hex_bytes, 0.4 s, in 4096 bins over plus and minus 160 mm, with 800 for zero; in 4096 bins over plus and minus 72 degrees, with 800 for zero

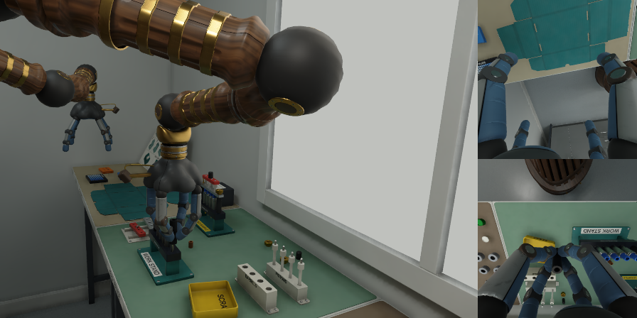R -141 353 828, 0 100 0, 30 0 96, 12, tips 0 -16 178, 16 -1 178, 1 16 179, -16 1 179. L -609 280 1529, 0 100 0, 88 0 -48, 195, tips 0 110 179, 110 0 179, 0 -110 179, -110 0 179. Camera 520, 1 20 98, 100 -4 0

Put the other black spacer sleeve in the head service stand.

9E4B606BB800800800FF58008008008008008008008008008008008008037F8805800800800000800800800800800800800800800800800800
